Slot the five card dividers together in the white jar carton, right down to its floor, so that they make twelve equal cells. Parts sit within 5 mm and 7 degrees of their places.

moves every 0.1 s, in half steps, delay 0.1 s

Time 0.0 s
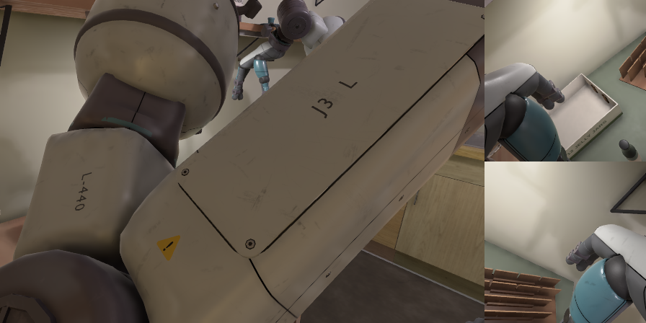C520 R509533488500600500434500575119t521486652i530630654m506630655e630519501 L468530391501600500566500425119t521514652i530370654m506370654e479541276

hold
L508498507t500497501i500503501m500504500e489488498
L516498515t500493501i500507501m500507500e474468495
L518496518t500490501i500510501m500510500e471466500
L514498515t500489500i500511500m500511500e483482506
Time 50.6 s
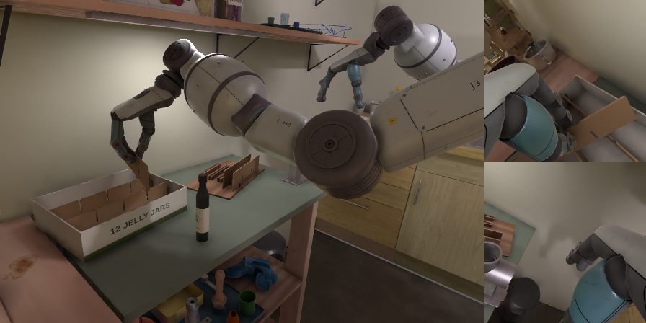C520 R581533501500600500435500576119t521486652i530630654m506630655e702519514 L432561423495600496578507562000t522453653i530435654m505434654e537534361

L430500423498464502500
L440502433498468502500
L454506451498476500500
L470512466498484500500
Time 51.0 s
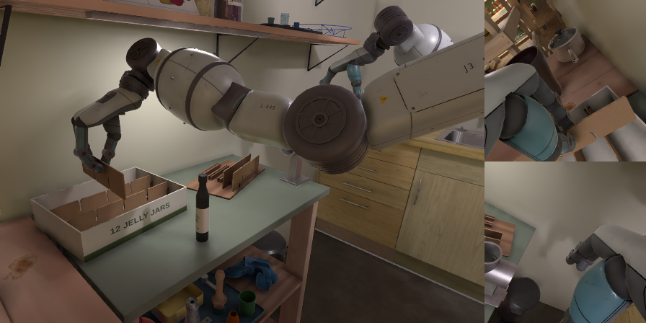C520 R581533501500600500435500576119t521486652i530630654m506630655e702519514 L420562409496600494562507578000t522453653i530435654m505434654e532525365

L484516483500492502500
L492514493500496502500
L498510498
hold
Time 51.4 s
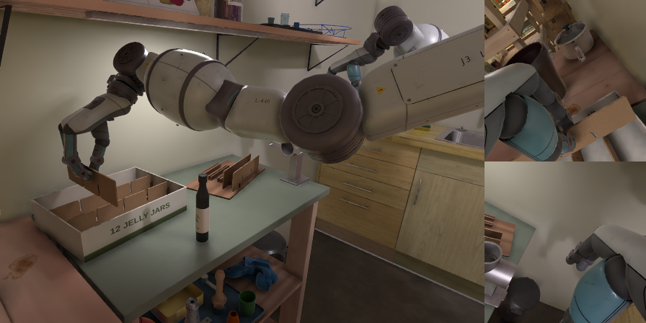C520 R581533501500600500435500576119t521486652i530630654m506630655e702519514 L417564407496600494559507580000t522453653i530435654m505434654e531523366

hold
hold
L493504495495500497500
L486510493490498494500
L486518493490498494500
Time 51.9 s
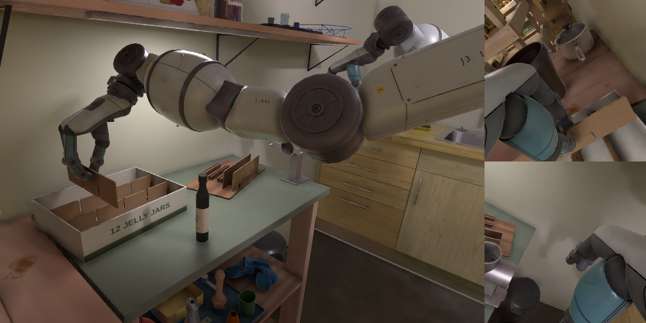C520 R581532501500600500435500576119t521486652i530630654m506630655e702519514 L416565405498600491559509580000t522453653i530435654m505434654e531521368

L491524496495500495500
L496526499
L496524501
L500524500501500504500
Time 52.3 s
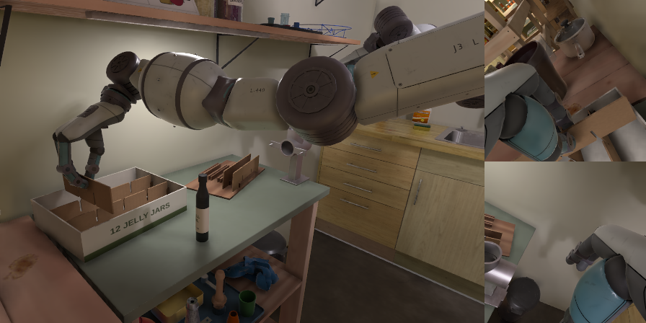C520 R581533501500600500435500576119t521486652i530630654m506630655e702519514 L415570405500599489559509580000t522453653i530435654m505434654e530517372

L503524497503500505500i499506498m501504498
L505528495504500507500
L503530495503500505500
L502536498503500503500
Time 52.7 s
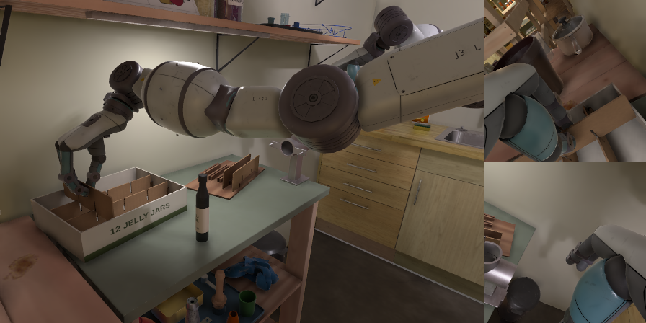C520 R581533501500600500435500576119t521486652i530630654m506630655e702519514 L415575405496599490559510580000t522453653i529434654m506434654e532523369

L500540500
L500544502
L500544502
L500536500
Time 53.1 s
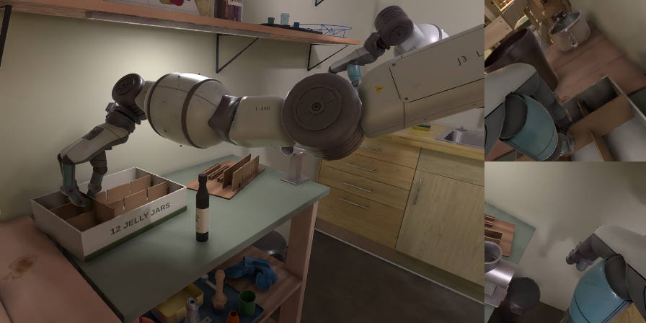C520 R581533501500600500435500576119t521486652i530630654m506630655e702519514 L416583405496600491559510580000t522452653i529434655m506434654e533524371

L500526500
L500512500
hold
hold
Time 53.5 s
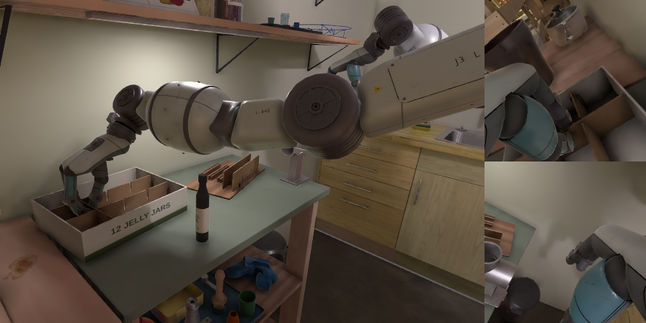C520 R581532501500600500435500576119t521486652i530630654m506630655e702519514 L416586405496600491559510581000t522452653i529434655m506434654e533524371

hold
Lt500495499i500504499m500502499
L500502500t501500500i500501500m500501500
L500500500t500501500i500499500m500499500
Lm500499500
L500498500t500501500i500499500m500498500
L500494500i500498500
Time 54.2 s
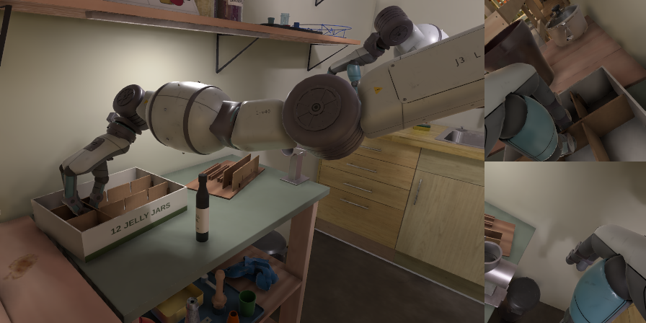C520 R581533501500600500435500576119t521486652i530630654m506630655e702519514 L416586405496600491559510580001t522454653i529433655m506432654e533524371

L500484500t500505500i500494500m500495500
L500468502t500507500i500492500m500493500
L507440505500502500500t500505500e492502475
L516416515500508500500m500496500
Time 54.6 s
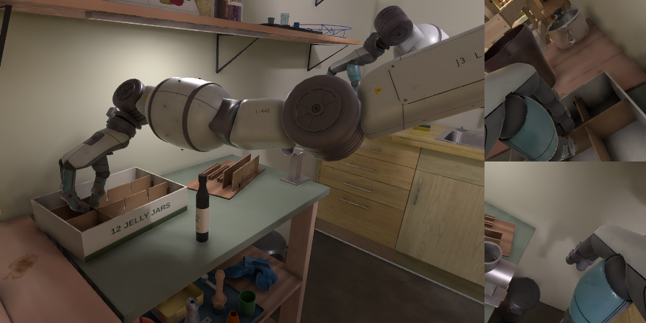C520 R581533501500600500435500576119t521486652i530630654m506630655e702519514 L416577405495600491559510580015t522460653i529425655m506426654e533524369

L536418533500518498500t500499500
L559436554502528498500t500499500
L575468569500534498500
L581490578500538498500
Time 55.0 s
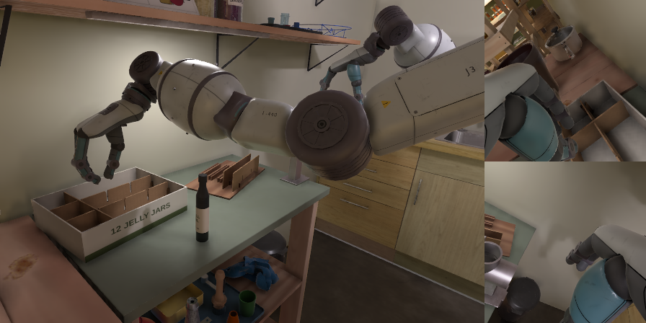C520 R581533501500600500435500576119t521486652i530630654m506630655e702519514 L426566414494600492572510569015t522460653i529424655m506424654e535532361

L584506582502540498500
L584508582502540498500e528544477
L583508580502540498500e524536480
L583506580502540498500e524532487
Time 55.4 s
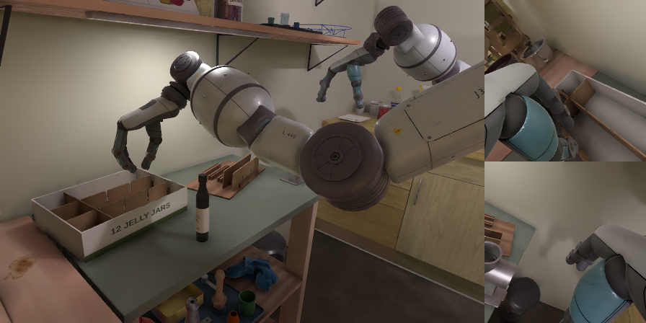C520 R581532501500600500435500576119t521486652i530630654m506630655e702519514 L444567433492600495589509544015t522459653i529424655m506424654e541541357

L583506580502540498500e525532490
L586508581502540498500e523528495
L584508582502540498500e520524500
L584508582502540498500e521522502
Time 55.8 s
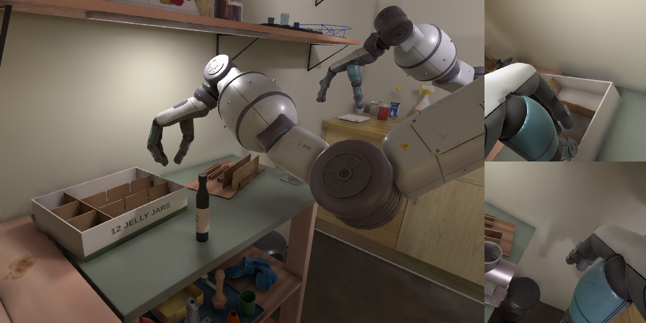C520 R581532501500600500435500576119t521486652i530630654m506630655e702519514 L459568447492600497597509521015t522459653i529424655m506424654e545547356

L583508580502540498500e519520504
L583506580502540500500e518518506
L583508580502540500500e516516509
L584510582502540498500e515514513
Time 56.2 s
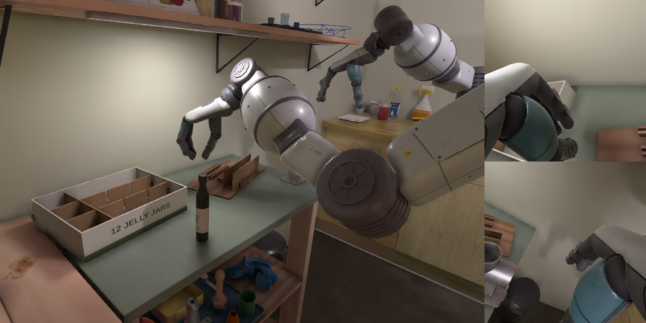C520 R581533501500600500435500576119t521486652i530630654m506630655e702519514 L476570463491600499599509494015t522459653i529424655m506424654e549550357

L581506580502540498500
L581504578502540498500
L576506573502536498500
L566504565502532498500
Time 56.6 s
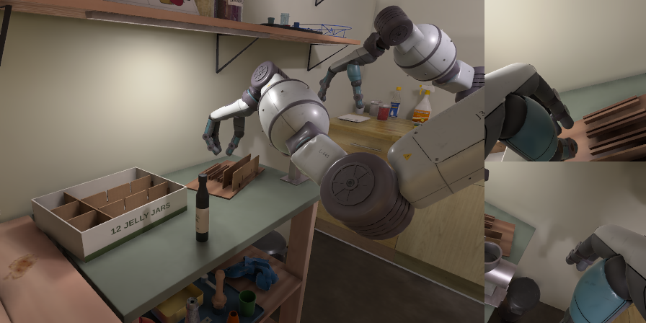C520 R581533501500600500435500576119t521486652i530630654m506630655e702519514 L492571478492600501594508468015t522459653i529424655m506424654e552552361

L548502549502524500500
L532502532502516500500
L518504515502508500500e500498500
hold
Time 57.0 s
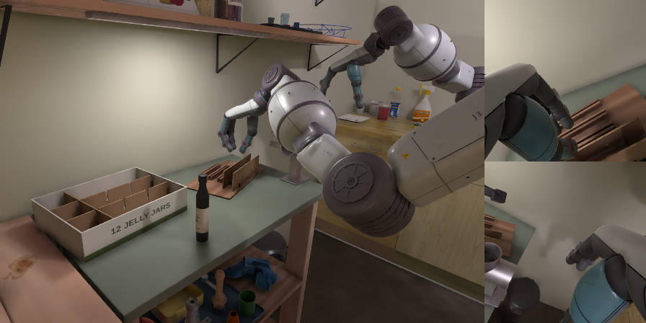C520 R581533501500600500435500576119t521486652i530630654m506630655e702519514 L500571486493600503589508456015t522459653i529424655m506424654e553553363

hold
L500500500
hold
L500506500
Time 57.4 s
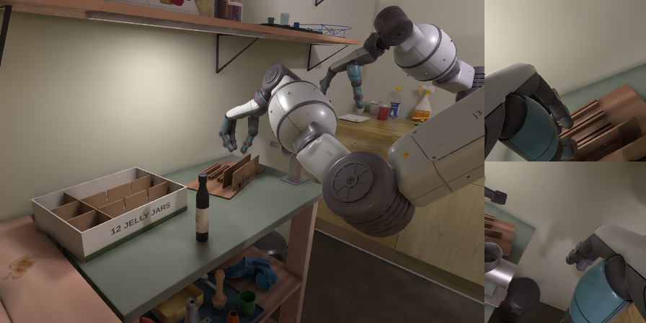C520 R581533501500600500435500576119t521486652i530630654m506630655e702519514 L500571486493600503589508456015t522459653i529424655m506424654e553552363

L500518500500500498500
L500532498
L500540500
L500544500
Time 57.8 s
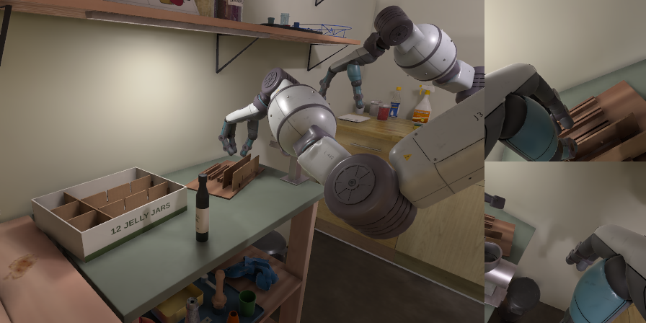C520 R581533501500600500435500576119t521486652i530630654m506630655e702519514 L500577486494600503590507456015t522459653i529424655m506424654e554554362

L500542500
L500536498t500497500i500505499m500503500
L500530500t500496500i500506499m500504500
L500520500i500506500m500504500
